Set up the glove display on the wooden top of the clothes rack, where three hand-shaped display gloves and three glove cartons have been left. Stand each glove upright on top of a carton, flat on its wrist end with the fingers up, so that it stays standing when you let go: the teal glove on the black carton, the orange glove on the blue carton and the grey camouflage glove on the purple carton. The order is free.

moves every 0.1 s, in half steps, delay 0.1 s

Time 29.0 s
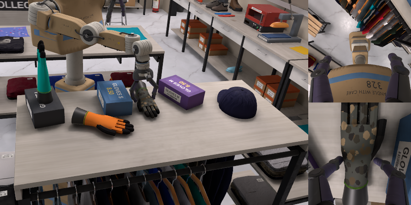C530 R507680568512599491406508468068t500455646i500540647e441621606 L462617664500600500457500410126t500575646i500426647e451551724

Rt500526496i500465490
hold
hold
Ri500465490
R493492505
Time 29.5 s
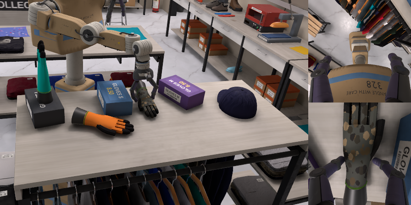C530 R507680568512599491406508468061t500459646i500537646e441621606 L462617664500600500457500410126t500575646i500426647e451551724

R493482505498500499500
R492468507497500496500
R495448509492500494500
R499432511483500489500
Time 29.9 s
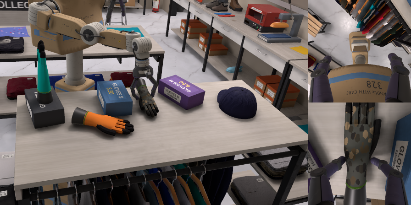C530 R507676568514599490406510468056t500460646i500533646e441622606 L462617664500600500457500410126t500575646i500426647e451551724

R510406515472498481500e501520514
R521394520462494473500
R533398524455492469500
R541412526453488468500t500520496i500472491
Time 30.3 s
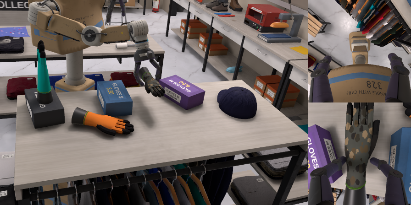C530 R511657570530590469409517462054t500461646i500532646e441626609 L462617664500600500457500410126t500575646i500426647e451551724

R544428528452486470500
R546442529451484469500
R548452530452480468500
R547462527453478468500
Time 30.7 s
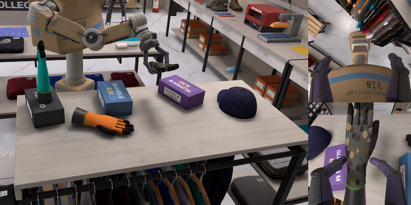C530 R524641575556561444420520443053t500462646i500532646e440635613 L462617664500600500457500410126t500575646i500426647e451551724

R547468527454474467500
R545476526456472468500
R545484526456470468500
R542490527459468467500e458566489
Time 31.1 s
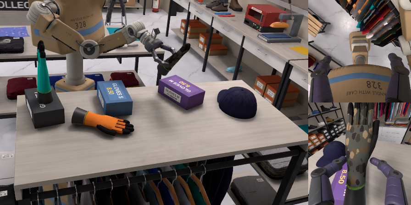C530 R534636580575532442435515425052t500463646i500532646e436646616 L462617664500600500457500410126t500575646i500426647e451551724

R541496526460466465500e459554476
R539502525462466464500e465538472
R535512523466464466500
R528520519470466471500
